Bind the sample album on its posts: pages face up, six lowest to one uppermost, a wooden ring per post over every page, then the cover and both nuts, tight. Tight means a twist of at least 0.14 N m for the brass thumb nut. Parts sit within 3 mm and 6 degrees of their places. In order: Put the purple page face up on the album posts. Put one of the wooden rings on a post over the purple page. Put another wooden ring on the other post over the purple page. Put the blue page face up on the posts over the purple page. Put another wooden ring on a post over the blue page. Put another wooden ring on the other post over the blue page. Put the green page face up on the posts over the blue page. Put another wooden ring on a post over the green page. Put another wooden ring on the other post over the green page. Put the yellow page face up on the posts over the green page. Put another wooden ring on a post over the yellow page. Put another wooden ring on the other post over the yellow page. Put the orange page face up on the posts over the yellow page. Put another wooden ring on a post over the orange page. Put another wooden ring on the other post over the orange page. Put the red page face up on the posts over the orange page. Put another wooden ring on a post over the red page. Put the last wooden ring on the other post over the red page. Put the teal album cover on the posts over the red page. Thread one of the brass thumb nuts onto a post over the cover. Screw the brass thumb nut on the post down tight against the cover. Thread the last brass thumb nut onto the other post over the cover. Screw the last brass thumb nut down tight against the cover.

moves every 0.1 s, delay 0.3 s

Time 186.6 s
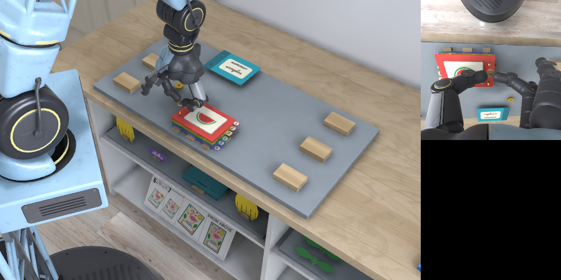C547 R475722494495600504423493563010t500481658i530600674m500514660r470600674e453546454

R499509498
R500508500
R500507500
R500506500
R500505500
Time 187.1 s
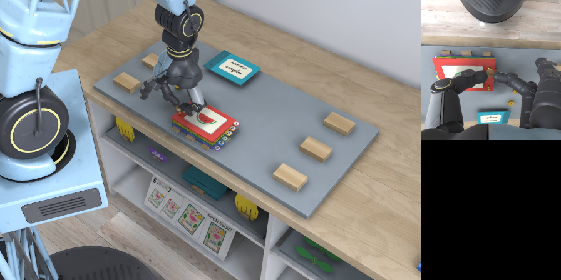C547 R475726493495600504423494563010t500481658i530600674m500514660r470600674e455548456

R500505500
R500506500
hold
hold
hold
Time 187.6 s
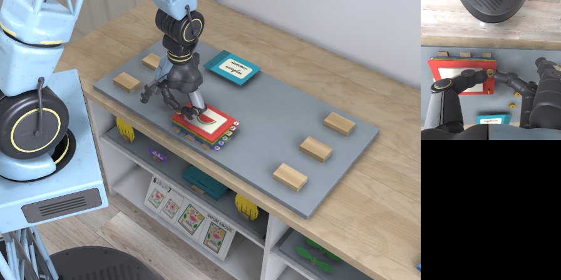C547 R475729493495600504423494563010t500481658i530600674m500514660r470600674e458550458

hold
hold
R500501499
Rt500503499m500494497
hold
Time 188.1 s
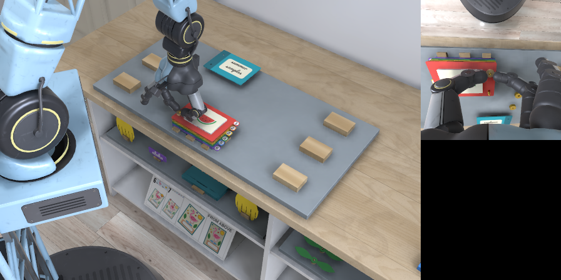C547 R475730493495600504423494563010t500481658i530600674m500514660r470600674e458551459

hold
R500499500t500503499m500496498
Rt500501499m500499499
R500499500t500500499m500501500
Rt500499500
